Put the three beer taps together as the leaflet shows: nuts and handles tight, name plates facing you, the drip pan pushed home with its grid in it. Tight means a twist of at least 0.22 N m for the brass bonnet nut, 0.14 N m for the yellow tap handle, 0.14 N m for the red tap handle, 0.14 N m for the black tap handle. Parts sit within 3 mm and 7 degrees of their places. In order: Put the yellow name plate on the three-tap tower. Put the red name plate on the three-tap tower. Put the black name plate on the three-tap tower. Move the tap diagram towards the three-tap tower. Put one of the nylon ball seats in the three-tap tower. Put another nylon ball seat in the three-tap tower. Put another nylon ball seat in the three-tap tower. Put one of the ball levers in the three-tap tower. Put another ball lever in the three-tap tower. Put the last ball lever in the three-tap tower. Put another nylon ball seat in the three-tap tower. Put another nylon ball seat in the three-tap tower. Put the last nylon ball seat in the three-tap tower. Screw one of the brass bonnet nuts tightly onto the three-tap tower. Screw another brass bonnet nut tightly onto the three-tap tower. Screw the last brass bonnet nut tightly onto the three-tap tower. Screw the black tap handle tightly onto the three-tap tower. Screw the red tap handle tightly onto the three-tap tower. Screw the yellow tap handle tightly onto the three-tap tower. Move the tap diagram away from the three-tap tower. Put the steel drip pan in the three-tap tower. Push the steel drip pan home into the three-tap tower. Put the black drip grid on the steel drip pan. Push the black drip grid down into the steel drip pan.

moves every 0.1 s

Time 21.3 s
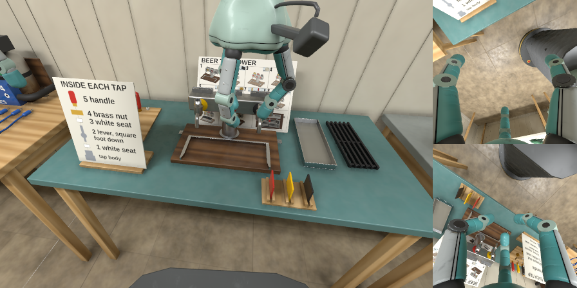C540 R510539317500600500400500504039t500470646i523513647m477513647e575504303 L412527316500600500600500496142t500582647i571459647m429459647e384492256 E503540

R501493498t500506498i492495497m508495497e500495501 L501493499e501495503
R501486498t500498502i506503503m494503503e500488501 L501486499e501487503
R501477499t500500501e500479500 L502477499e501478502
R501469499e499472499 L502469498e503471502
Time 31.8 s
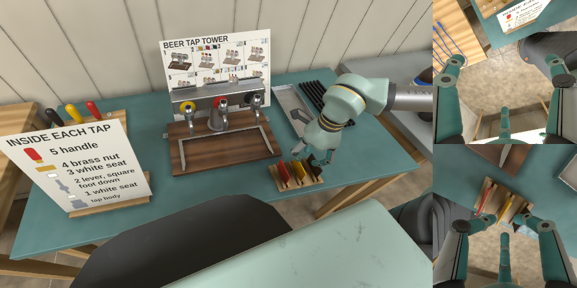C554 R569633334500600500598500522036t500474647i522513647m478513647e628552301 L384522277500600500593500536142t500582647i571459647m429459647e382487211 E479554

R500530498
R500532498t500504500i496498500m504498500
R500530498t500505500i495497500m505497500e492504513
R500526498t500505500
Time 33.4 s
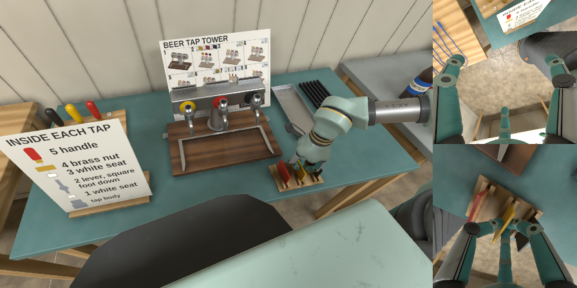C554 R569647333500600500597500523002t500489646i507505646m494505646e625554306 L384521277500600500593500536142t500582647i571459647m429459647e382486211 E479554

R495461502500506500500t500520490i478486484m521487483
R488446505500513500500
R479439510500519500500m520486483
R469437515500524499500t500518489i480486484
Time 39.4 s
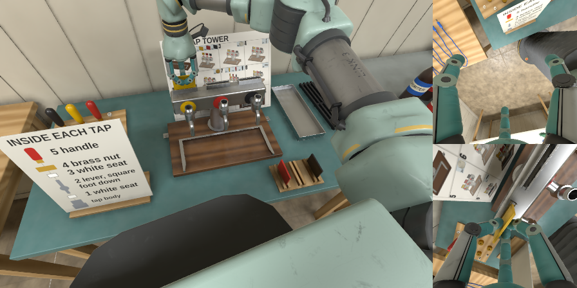C554 R475600383500600505523505403003t500488647i506506646m494506647e536540344 L385522277500600500593500536142t500582647i571459647m429459647e383487210 E479554

Rt500497499i503501499m497501499
Rt500497499i504502499m497502499
Rt500491500i509504501m490505500
Rt500493500i509504501m491504500
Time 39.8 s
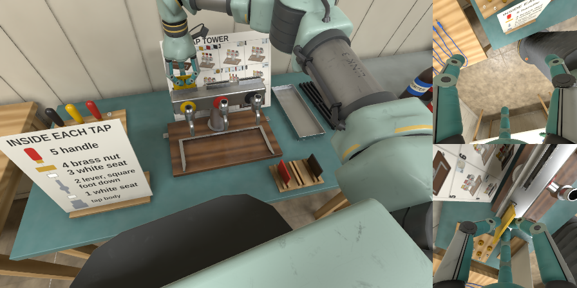C554 R475601383500600505523505403016t500482646i512509646m488509646e536540344 L385522277500600500593500536142t500582647i571459647m429459647e383487210 E479554

Rt500496500i507502501m493502501
hold
R501496499
R501486499
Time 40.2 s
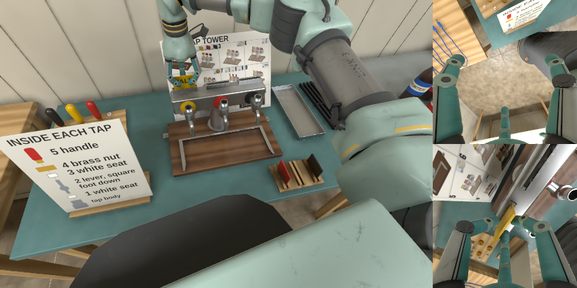C554 R475600383500600505523505403024t500480646i517510647m483510647e536540344 L385522277500600500593500536142t500582647i571459647m429459647e383487210 E479554

R503475498t500496500i504503500m496502500
R510469494500496500500t500494500i505503500m495503500
R520470487500491499500t500495500
R535478478500483499500
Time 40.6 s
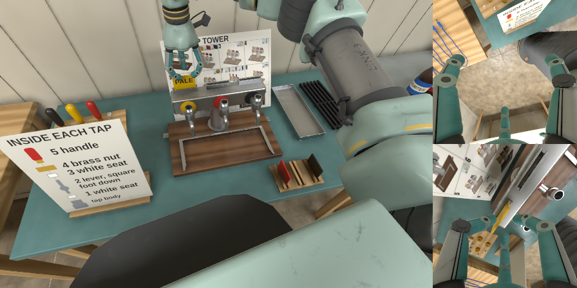C554 R477593381500600506527505404033t500475646i521512647m479512647e539535344 L385522277500600500593500536142t500582647i571459647m429459647e383487210 E479554

R548487469499477499500
R557497463498472499500
R561503460498470499500
R562509459498469498500
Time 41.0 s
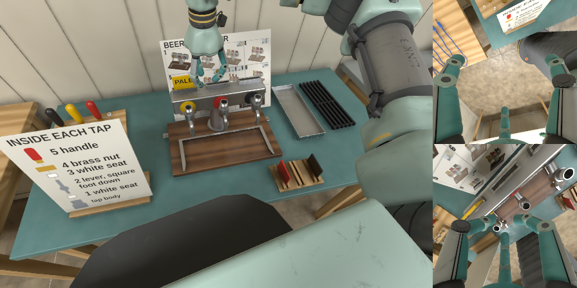C554 R494591370500600505555504417035t500474646i522513647m478513647e558532343 L385522277500600500593500536142t500582647i571459647m429459647e383487210 E479554

R562512459498469498500
R561515459498469499500
R560517460498469499500
R560520460498468499500
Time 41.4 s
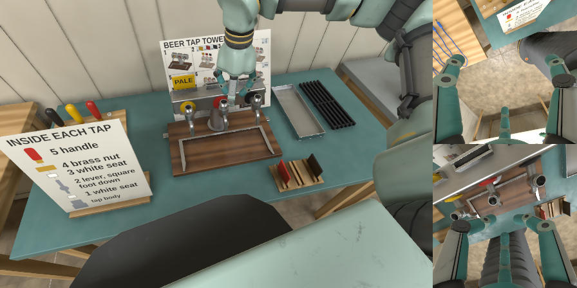C554 R514596358500600503580502440035t500474646i522513647m478513647e580533339 L385522277500600500593500536142t500582647i571459647m429459647e383487210 E479554

R559522461499468499500
R558524461499469499500
R557526461499469499500
R556529462498469499500
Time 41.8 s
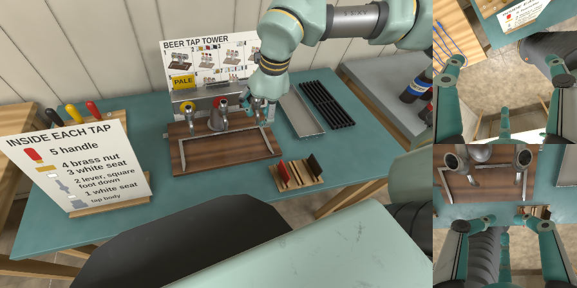C554 R532604346500600503596501471035t500474646i522513647m478513647e598537331 L384522277500600500593500536142t500582647i571459647m429459647e382487211 E479554

R555532463498469499500
R553536464498469499500
R550540466499469499500
R543546471499471500500
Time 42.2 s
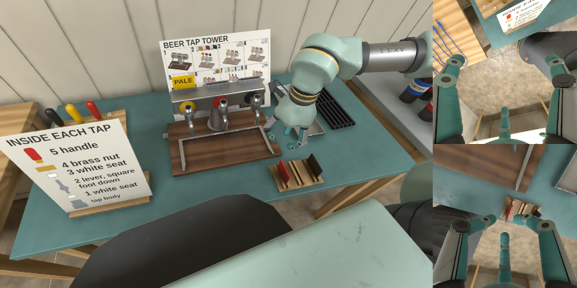C554 R548616335500600501600500504035t500474646i522513647m478513647e614544319 L384522277500600500593500536142t500582647i571459647m429459647e382487211 E479554

R535550476499475500500
R522547484499484500500
R512539491
R505525496500497500500
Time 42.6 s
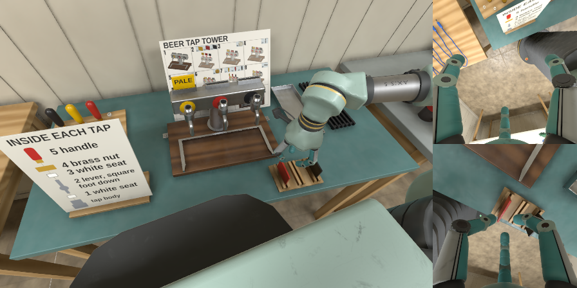C554 R555630331500600500598500522035t500474646i522513647m478513647e620550313 L384522277500600500593500536142t500582647i571459647m429459647e382487211 E479554

hold
hold
R500500498
hold
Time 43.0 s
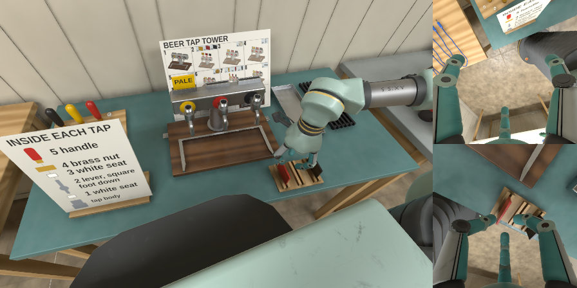C554 R556632330500600500597500523035t500474646i522513647m478513647e620551312 L384522277500600500593500536142t500582647i571459647m429459647e382487211 E479554

hold
R500509499
R500520498
R500530498
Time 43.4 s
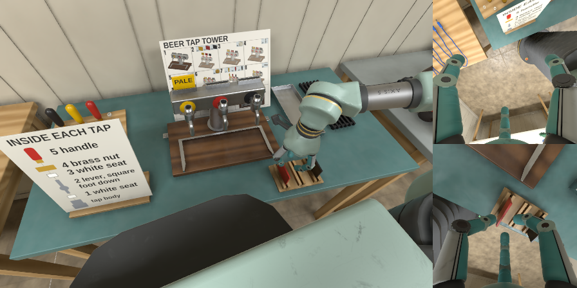C554 R556636330500600500597500523035t500474646i522513647m478513647e620552313 L384522277500600500593500536142t500582647i571459647m429459647e382487211 E479554

R500533498t500503500i496498500m504498500
R500531499t500504500m505497500
R501526498t500504500i496497500
R500517498t500504500i496497500m505497500
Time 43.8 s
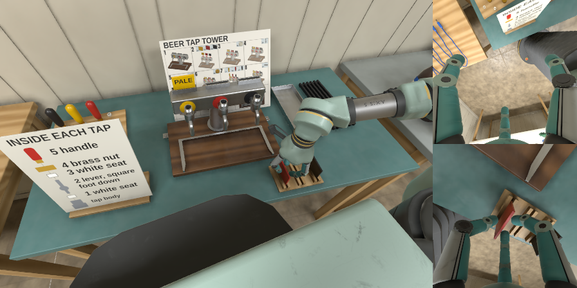C554 R556645330500600500597500523027t500478646i519511647m482511647e618556315 L384522277500600500593500536142t500582647i571459647m429459647e382487211 E479554

Rt500504500i496497500m505497500
R500502499t500504500i495498500m505497500
Rt500504501i495498500m505497500
Rt500504501i495498500m505497500
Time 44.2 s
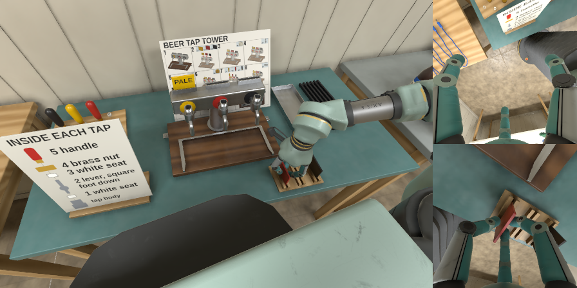C554 R556647330500600500597500523015t500483647i513508647m488507647e617557316 L384522277500600500593500536142t500582647i571459647m429459647e382487211 E479554

Rt500505500i495497500m505497500
Rt500506500i495497500m505497500
Rt500506500i495497500m506497500
Rt500501499i495497499m501499499
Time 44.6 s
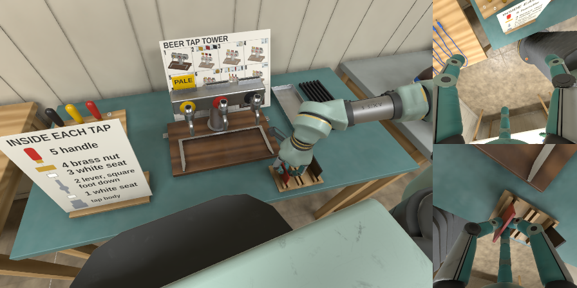C554 R556647330500600500597500523006t500488648i509506648m492506648e617557316 L384522277500600500593500536142t500582647i571459647m429459647e382487211 E479554

Rt500500499i495496499
Rt500509496i492494495m510493494
Rt500517492i485490489m518489488
R499499499t500522488i479487482m525486482
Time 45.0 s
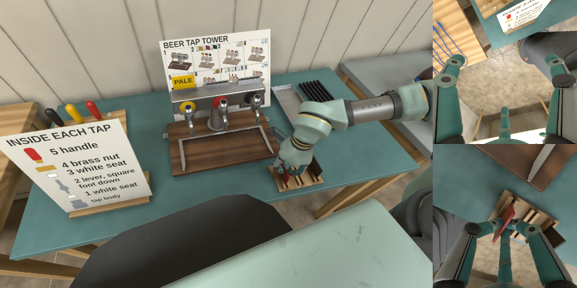C554 R556647330500600500597500523001t500489647i506504646m494504646e617557315 L384522277500600500593500536142t500582647i571459647m429459647e382487211 E479554

Rm522486483
Rt500519489m522486483
Rt500519489i480487484
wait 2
R500487499500501500500
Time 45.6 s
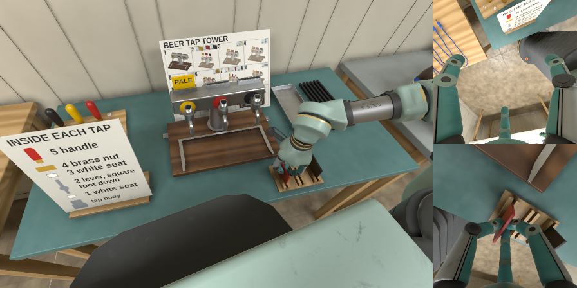C554 R556647330500600500597500523001t500489647i506504646m495504646e617557316 L384522277500600500593500536142t500582647i571459647m429459647e382487211 E479554

R499473500500503500500e504486498
R498454502500510500500
R495442504500517500500
R490435509500524500500
